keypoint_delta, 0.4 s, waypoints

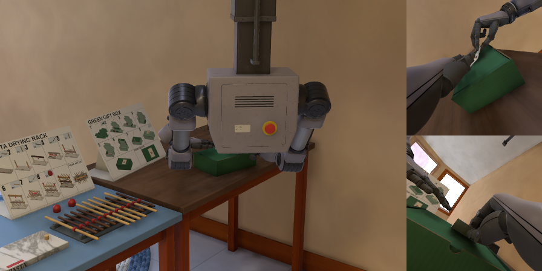R 148 802 2532, -58 55 60, -35 -83 43, 0, tips 15 40 124, 21 51 125, 5 50 125, -12 43 55, -28 40 50. L -20 841 2475, 26 94 22, -71 34 -62, 29, tips 55 -104 74, 30 -143 97, 5 -153 102, -20 -144 97, -44 -122 85. Base. Camera 1707, 0 28 96, 100 0 0

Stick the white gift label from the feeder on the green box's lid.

R500500501t502511496i499492497m500496498r500500500l500500500 L552508542495502498501499503t500500500i500500500m500500500r500500500l500500500 B500500500
